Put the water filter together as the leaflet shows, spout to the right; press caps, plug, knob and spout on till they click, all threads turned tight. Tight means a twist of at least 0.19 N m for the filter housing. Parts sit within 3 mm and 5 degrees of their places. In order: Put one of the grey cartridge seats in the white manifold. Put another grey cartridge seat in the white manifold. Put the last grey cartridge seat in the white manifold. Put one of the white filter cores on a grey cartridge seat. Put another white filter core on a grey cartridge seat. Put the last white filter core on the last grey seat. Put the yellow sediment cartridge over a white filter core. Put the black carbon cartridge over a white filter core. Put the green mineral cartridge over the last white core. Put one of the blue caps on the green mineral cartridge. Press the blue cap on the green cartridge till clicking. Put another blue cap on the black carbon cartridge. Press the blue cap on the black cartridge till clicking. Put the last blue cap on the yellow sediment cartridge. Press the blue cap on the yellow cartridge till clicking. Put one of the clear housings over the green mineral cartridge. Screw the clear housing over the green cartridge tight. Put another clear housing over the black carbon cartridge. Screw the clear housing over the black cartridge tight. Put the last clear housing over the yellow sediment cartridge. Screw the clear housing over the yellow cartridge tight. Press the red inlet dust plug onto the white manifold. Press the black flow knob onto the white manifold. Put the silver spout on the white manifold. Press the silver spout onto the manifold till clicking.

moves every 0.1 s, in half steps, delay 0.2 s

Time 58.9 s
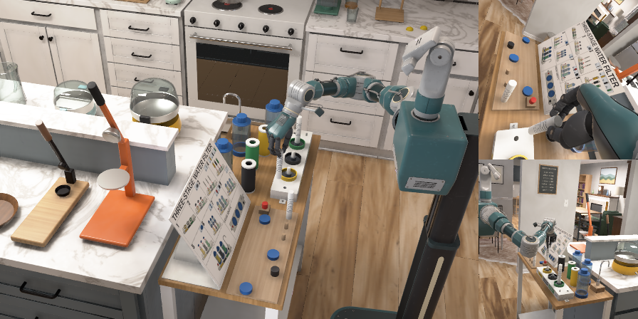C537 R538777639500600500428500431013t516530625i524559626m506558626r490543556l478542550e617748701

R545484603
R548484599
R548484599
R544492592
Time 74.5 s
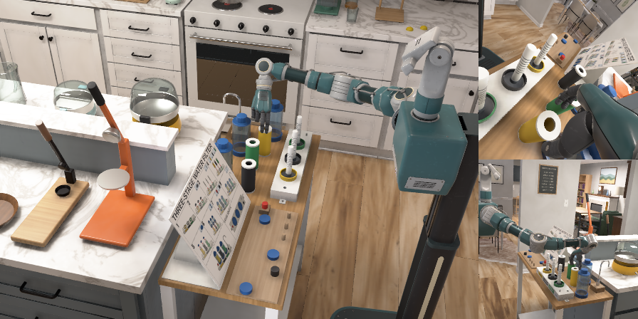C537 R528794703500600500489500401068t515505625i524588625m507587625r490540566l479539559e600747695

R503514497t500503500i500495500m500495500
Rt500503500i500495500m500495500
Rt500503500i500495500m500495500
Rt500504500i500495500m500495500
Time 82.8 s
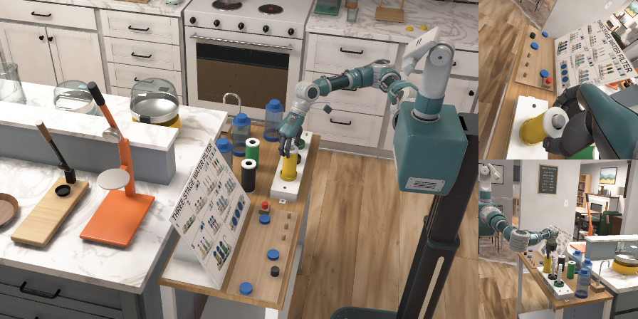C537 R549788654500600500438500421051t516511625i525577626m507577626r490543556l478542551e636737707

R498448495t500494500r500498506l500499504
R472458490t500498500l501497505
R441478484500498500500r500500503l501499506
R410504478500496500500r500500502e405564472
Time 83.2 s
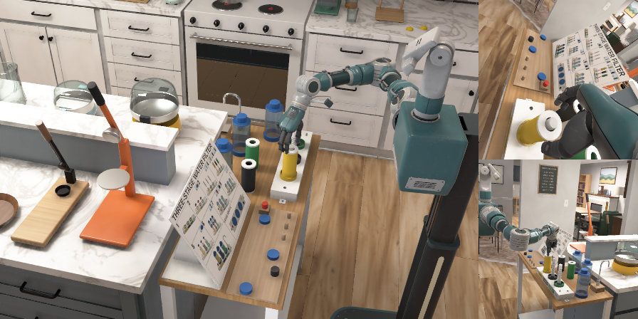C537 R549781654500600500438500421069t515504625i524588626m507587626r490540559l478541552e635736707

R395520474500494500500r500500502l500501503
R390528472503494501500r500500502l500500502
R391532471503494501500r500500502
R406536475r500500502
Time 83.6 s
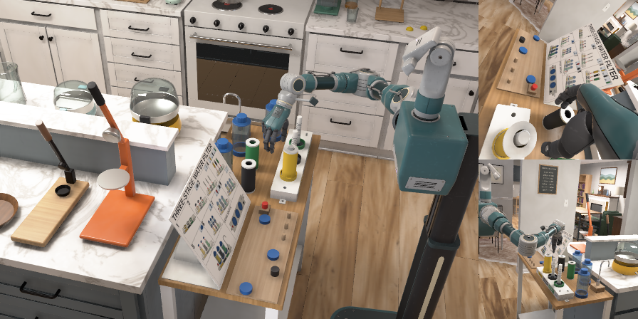C537 R533780650500600499440500420070t515504625i524589626m507589626r490540563l479540558e618747702

R428542481501498502500
R461542491
R488534497
R502520499
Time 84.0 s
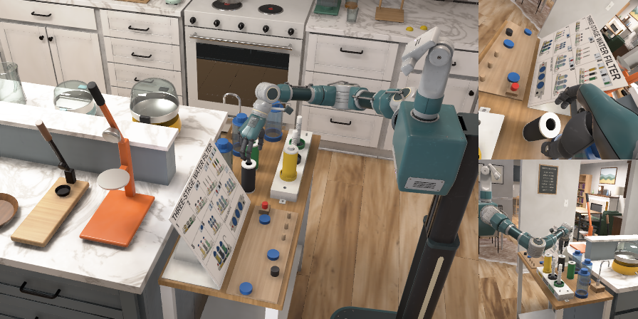C537 R513787646501600500443500418070t515504625i524589626m507589626r490540566l478539559e600755691

hold
R501500497
hold
hold
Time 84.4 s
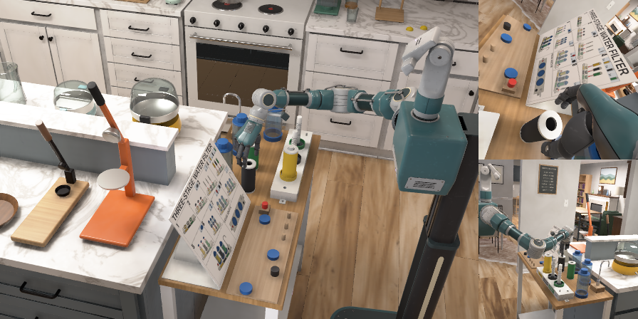C537 R511792646500600500443500418070t515504625i524589626m507589626r490540566l478539559e599757690

hold
R501516497t500502500i500499500m500497500
R501534497t500504500i500496500m500495500
R500540496
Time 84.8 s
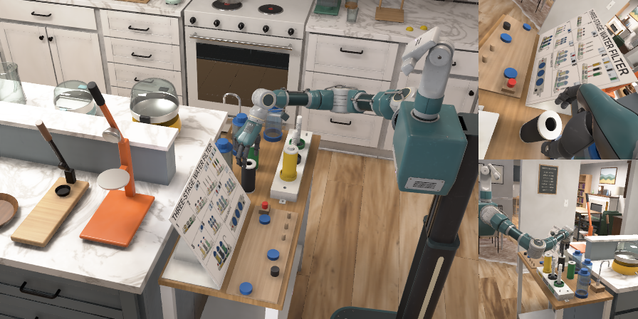C537 R511792646500600500443500418070t515504625i524589626m507589626r490540566l478539559e599757690

R501528497t499504500i500496500m500495500
R501514497t499504500i500496500m500494500
Ri500496500
Rt500504500i500496500m500494500
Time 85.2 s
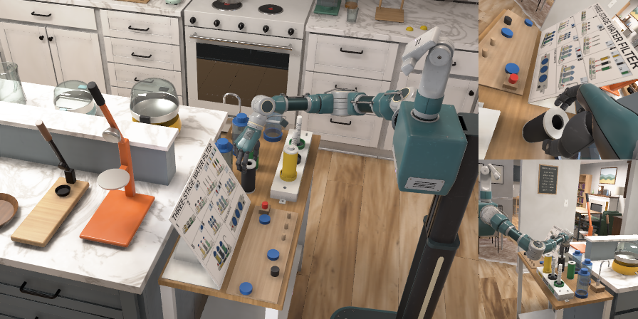C537 R511799646500600500443500418058t515509625i523584626m507581626r490540566l478539559e600760689

Rt500504500i500496500m500494500
Rt500504500i500495500m500494500
Rt500499500i500495500m500499499
Ri500494500
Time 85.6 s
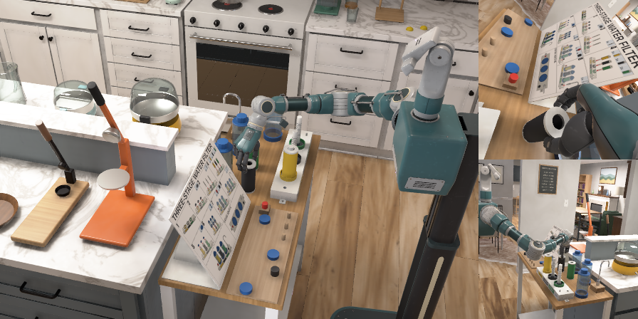C537 R511799645500600500443500418051t515512625i523579626m507577626r490540566l478539559e600760689

R504500498i500494500
Rt500505499i500498499m500497499
Rt501514499i500496499m500494499r500500498l501500498
Rt502522497i499492498m499490498r500500497
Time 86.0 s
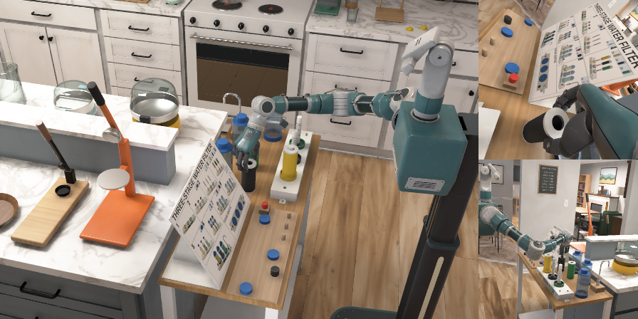C537 R511799645500600500443500418050t515510625i524574626m507576625r490540566l478539559e600760689

Rt502523496i499490498m499489497l501500497
Rt502523496i499488498m500488497r500500497
R501490497i499487498m500488497r500500497l500500498
R501478497r500500497l500500498
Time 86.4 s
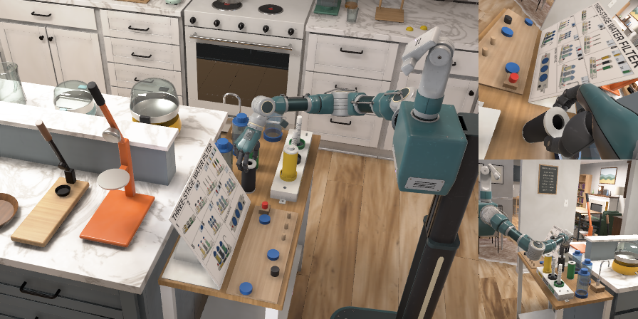C537 R511799646500600500443500418046t515514624i524575625m506575625r490540563l479539557e600760689

R508456503r500500497l500500498
R523432514
R539410524r500501497l500501498
R549400533
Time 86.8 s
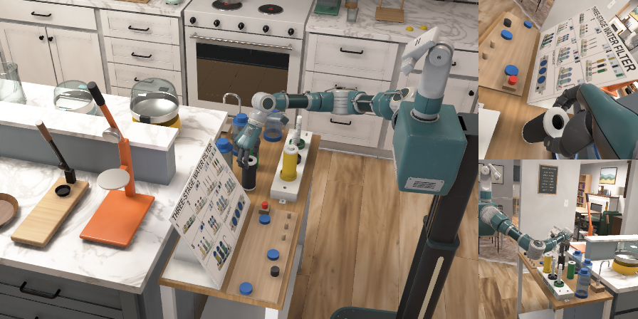C537 R512794646500600500443500418046t515513624i524574626m506575625r491540559l479540554e600759690

R554398538
R556400539r499501499l500501498
R557400541e543450534
R561404541e547448532
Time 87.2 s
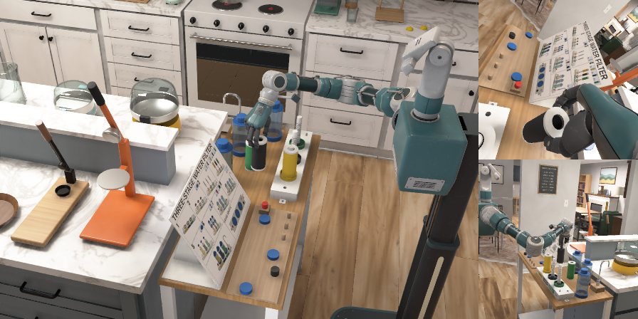C537 R521775653499600500442500418046t515513624i524574626m506575625r491541557l479541553e606751696

R568412547r500502499
R575422552
R583436560
R589450564
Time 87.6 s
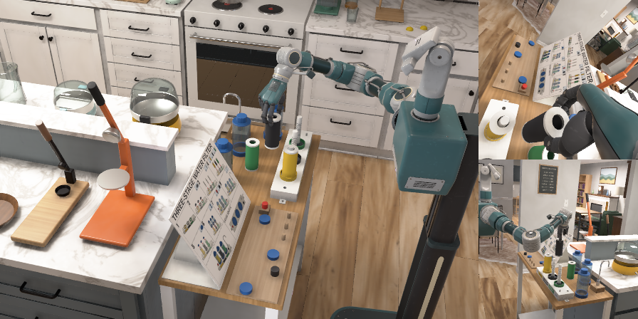C537 R534757662499600500442500418046t515513624i524574626m506575625r490542556l478541551e616741703

R585470561
R575490552
R553508536
R525520517
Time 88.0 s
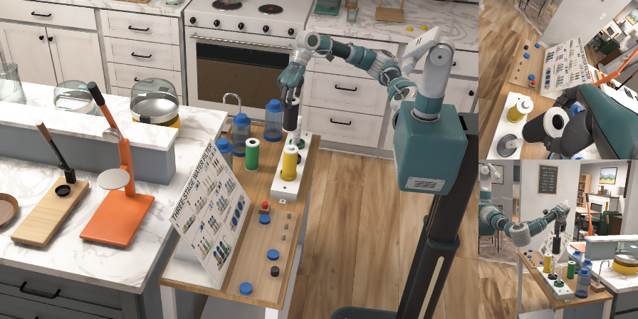C537 R551748675499600500442500418046t515513624i524574626m506575625r490543556l478541551e635729708

R505522502
hold
R501502497
hold
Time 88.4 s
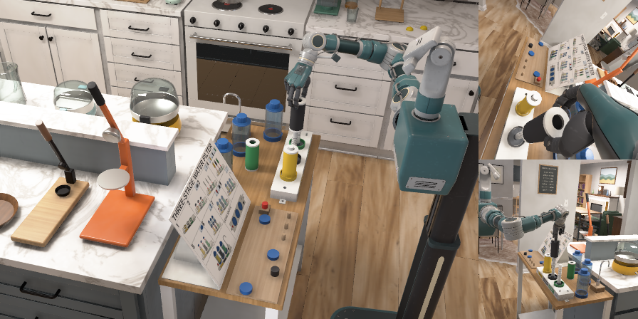C537 R555752679500600500443500418046t515513624i524574626m506575625r490543556l478541551e645721708

hold
hold
R500502496
R498508495
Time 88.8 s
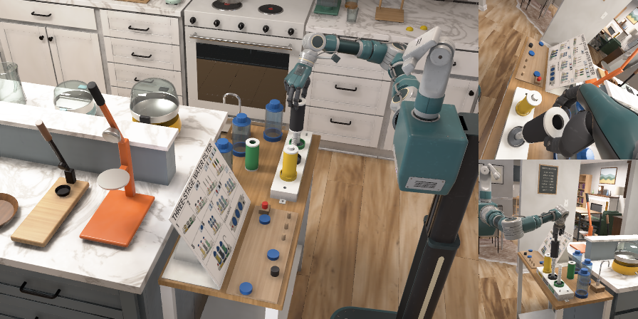C537 R556752679500600500443500418046t515513624i524574626m506575625r490543556l478541551e645720708

R498516495
R500520496
R503528497
R504538498
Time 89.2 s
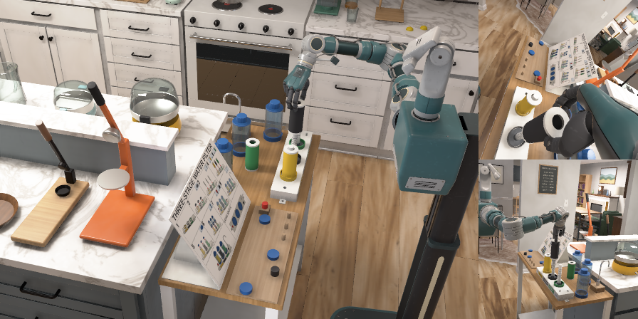C537 R555755678500600500443500418046t515513624i524574626m506575625r490543556l478541551e645721708

R504554498
R501568497
R500576496
R501574497
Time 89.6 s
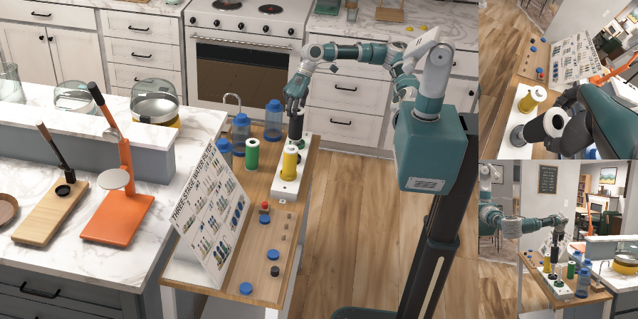C537 R555766679500600500442500418046t515513624i524574626m506575625r490543556l478541551e647720708

R503562497
R503548497
R503534497
R501524497
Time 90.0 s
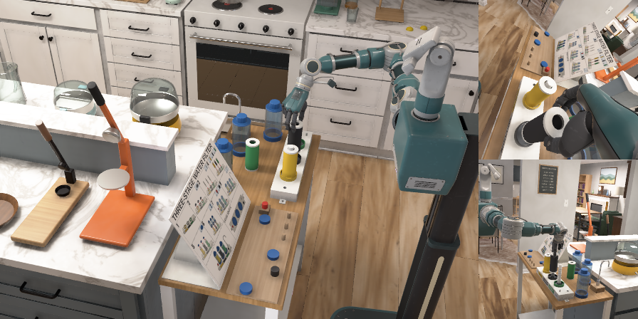C537 R555778679500600500443500418046t515513624i524574626m506575625r490543556l478541551e646721708

R501512497
hold
hold
hold
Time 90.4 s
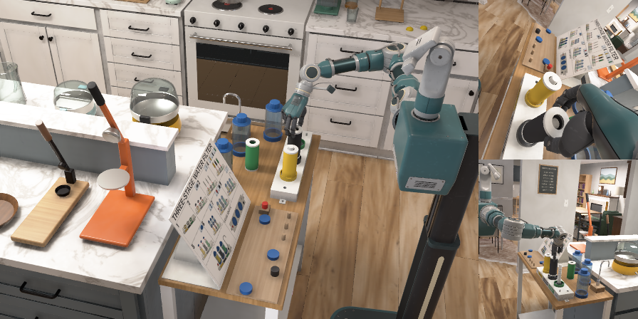C537 R555783679500600500443500418046t515513624i524574626m506575625r490543556l478541551e646722708

R501498497
R502502499
R502504499
R503504497
R503502497500506500500
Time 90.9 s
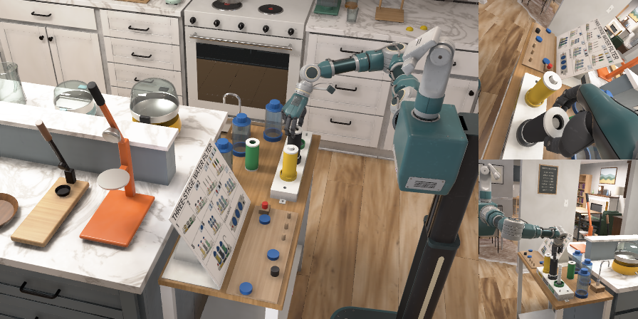C537 R555784679500600500443500418046t515513624i524574626m506575625r490543556l478541551e646722708

R503502497500518500500
R501502497500532500500
R501500497500538500500
R501500497501540502500
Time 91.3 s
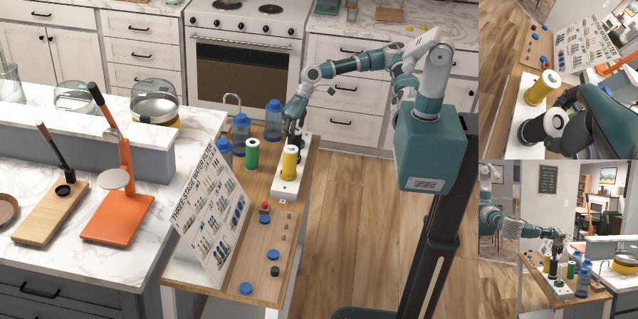C537 R555785679500600500436500423046t515513624i524574626m506575625r490543556l478541551e646721708

R501500497501540502500
R503502497500536500500
R501502497500526500500
R501504497502516499500
